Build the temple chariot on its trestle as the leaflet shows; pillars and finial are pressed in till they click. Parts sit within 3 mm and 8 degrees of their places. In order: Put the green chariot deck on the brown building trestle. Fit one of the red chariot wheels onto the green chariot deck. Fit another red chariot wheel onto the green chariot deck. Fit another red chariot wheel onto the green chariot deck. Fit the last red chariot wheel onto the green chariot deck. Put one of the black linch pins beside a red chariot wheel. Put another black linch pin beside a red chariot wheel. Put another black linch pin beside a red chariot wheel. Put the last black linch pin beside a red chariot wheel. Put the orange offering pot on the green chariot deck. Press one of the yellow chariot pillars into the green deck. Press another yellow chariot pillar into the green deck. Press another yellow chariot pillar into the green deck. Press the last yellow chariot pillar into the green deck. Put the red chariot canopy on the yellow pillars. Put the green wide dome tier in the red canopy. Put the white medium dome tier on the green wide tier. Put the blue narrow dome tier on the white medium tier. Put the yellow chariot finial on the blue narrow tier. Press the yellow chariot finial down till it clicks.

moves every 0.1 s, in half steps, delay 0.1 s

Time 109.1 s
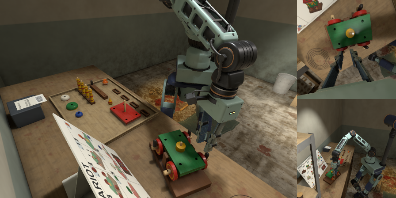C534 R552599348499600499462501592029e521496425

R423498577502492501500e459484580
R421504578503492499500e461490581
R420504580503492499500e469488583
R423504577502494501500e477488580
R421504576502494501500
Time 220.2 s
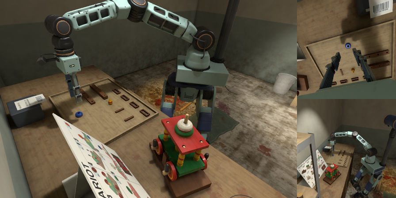C534 R429605403501600500432500574050e490522466

R498566499
R501542498
R501520498
hold
hold
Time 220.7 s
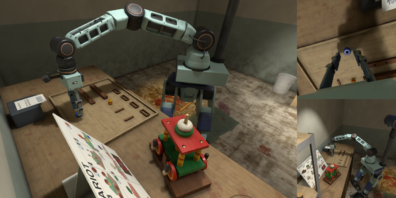C534 R428621403500600500432500573050e488530466

hold
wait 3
R501508503
R500518504
R500526504
R499526502
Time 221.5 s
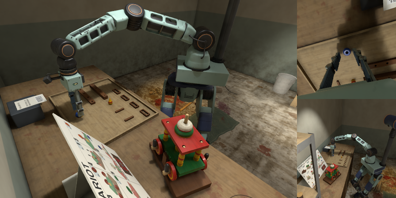C534 R429623404500600500432500573050e487530467

R500520500
R500510500
R500504500
hold
R500500500500500500472
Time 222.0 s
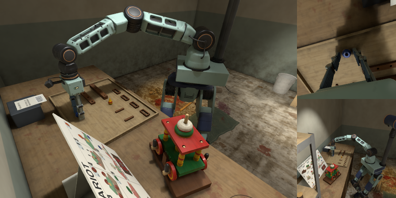C534 R429627404500600500432500573050e487532467

hold
hold
hold
hold
hold
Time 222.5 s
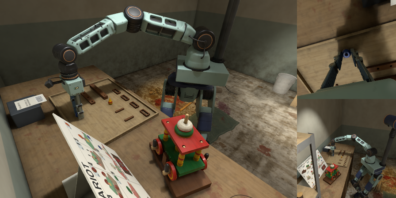C534 R429627404500600500432500573033e487532467

hold
hold
R503484499
R511464494
R535448481
R558444465
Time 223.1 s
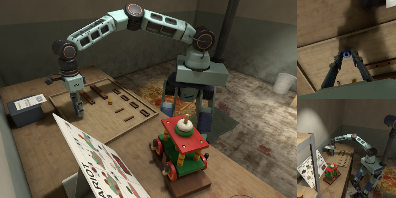C534 R432621402500600500432500573033e488527468

R573442454500506500500e520436494
R581450453501512498500
R583452452501512498500
R584454450501510498500
R581456451499510497500
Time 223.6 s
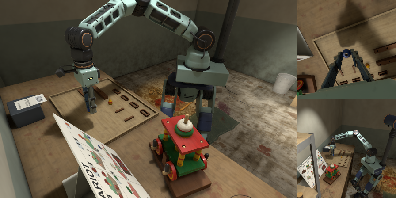C534 R451608392499600500438499578033e493514467

R583456448499510497500
R584454450501508498500
R581456451501508498500
R581456453500508500500
R583456452498508499500
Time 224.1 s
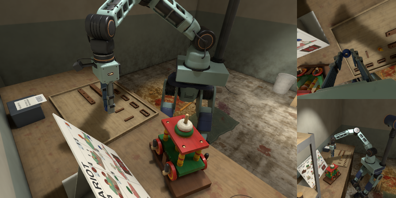C534 R476594378499600500446499584033e501500460

R584454450499508497500
R583456452501508498500
R583456452501508498500
R583456452500508500500
R583456452500508500500
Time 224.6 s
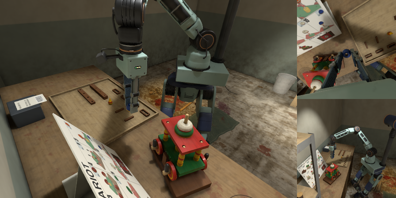C534 R499582366500600500453499588033e510492451

R583454452498508499500
R583454452499510497500
R581456453501510498500
R580458450500508500500
R581458453498508499500
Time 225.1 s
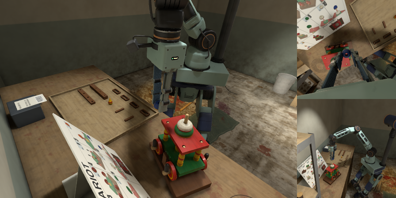C534 R519571354500600501460499591033e517488443

R579466457499508497500
R568476461501508498500
R543498473500504500500
R519514487
R505514498
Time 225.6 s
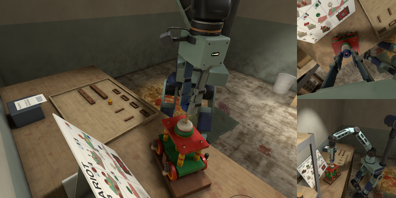C534 R536566345500600500465499594033e525487432

hold
R500500500
hold
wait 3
R500506500
R500512500
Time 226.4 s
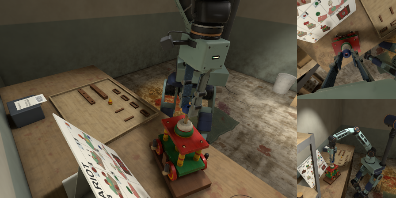C534 R536567345500600500465500594033e525488432

R498514499
R498516499
R500520500
R500526500
R498528499
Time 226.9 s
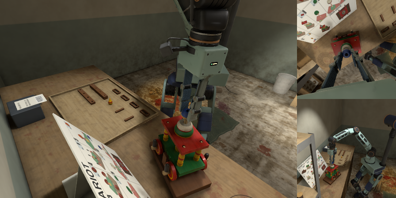C534 R536572345500600500465500594033e523489432

R498526499
R500518500
R500512500
hold
hold
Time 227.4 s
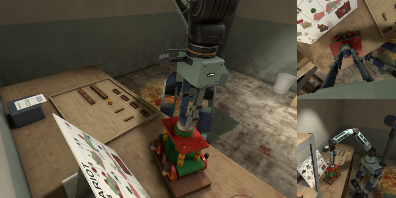C534 R536577345500600500465500594033e523490431

R500502500
hold
hold
R498502499500502500511
hold
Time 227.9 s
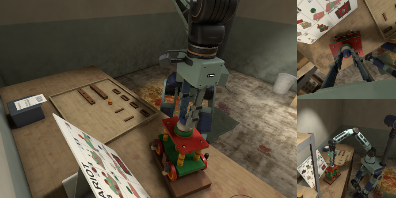C534 R536577345500600500465500594033e523490431

hold
hold
R502496501
R500480500
R498460505
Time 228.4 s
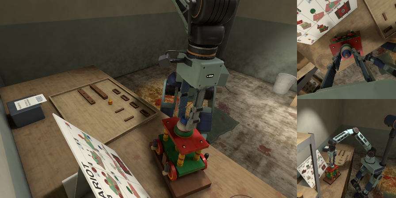C534 R536576345500600500466500594044e523490431

R483448523
R465450543500498500495
R445480563500492500500
R434512578500486500500
R431532581500486500500
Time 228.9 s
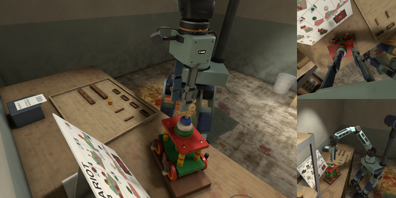C534 R529567353500600500463500593039e522485441

R431538581502488501500
R433538580502490501500
R433538580502490501500
R431538581502490501500
R433538580502490501500
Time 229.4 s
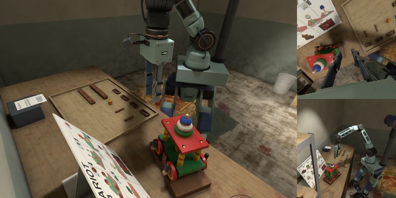C534 R510576375500600499453500588039e516484461

R433538580502490501500
R433538580500490500500
R431538581500490500500
R430538582502490501500
R431538581502490501500
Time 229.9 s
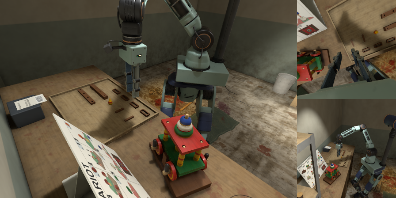C534 R491587396500600499444501583039e512487478

R432538581502490501500
R433538580502490501500
R433540580502490501500
R434548578502488501500
R439554571500488500500
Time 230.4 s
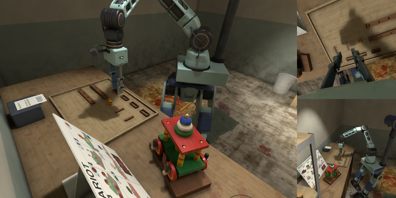C534 R471599419501600500436500577039e507497494

R449564558
R464568541501498503500
R481558522
R493536506
R500518500
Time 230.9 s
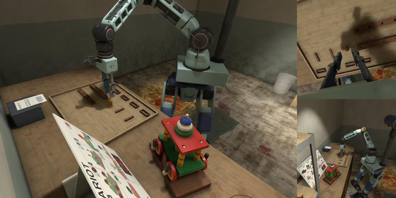C534 R460614430501600500432500573039e502505499

hold
hold
hold
hold
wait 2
R500514500
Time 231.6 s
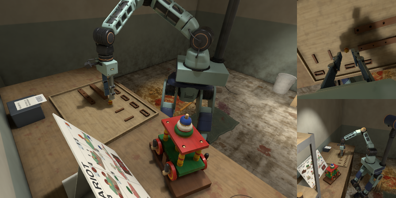C534 R461616430500600500432500573039e502506498

R502532501500502500500
R502544501
R501546498
R501534498
R500518500
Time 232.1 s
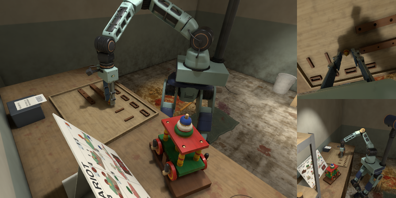C534 R461626430500600500433500574039e498511497

R501508503
hold
hold
R500500500500500500472
hold
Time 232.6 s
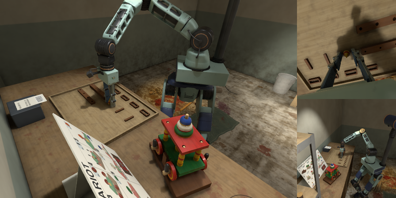C534 R461627431500600500433500574038e498511497

hold
hold
hold
hold
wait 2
R502482496
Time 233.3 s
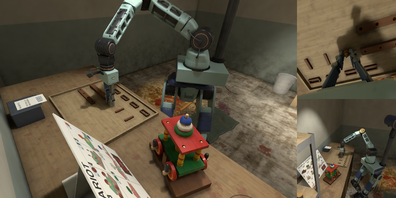C534 R461627431500600500433500574022e498511497

R509462489
R527446469
R544440447500502500500
R556442431500508500500
R562446427499512497500
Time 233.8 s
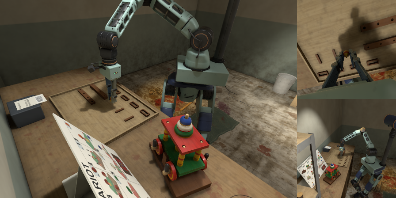C534 R466617424499600500433500574022e501504495

R562450427499512497500
R562450425499512497500
R563454423500510500500
R564454426500508500500
R563452428499508497500
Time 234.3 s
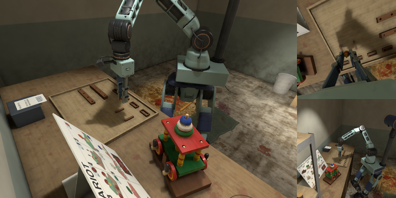C534 R485601403499600500442499582022e507493479

R562450425499510497500
R562454427498510499500
R562452425498508499500
R562452427500508500500
R562452425500510500500
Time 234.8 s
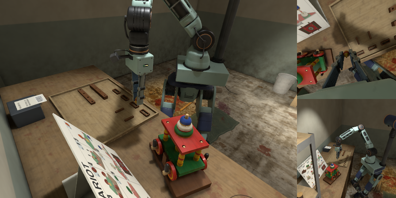C534 R503588383500600500449500586022e512487465

R562452425498510499500
R562452425499508497500
R562452427499508497500
R562454427500510500500
R564452426498510499500
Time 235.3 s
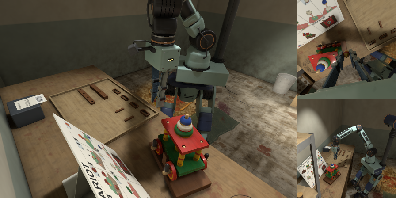C534 R519575364500600500457500590022e518485448

R563454428498510499500
R557462432498510499500
R551474440500508500500
R533496460
R515514481
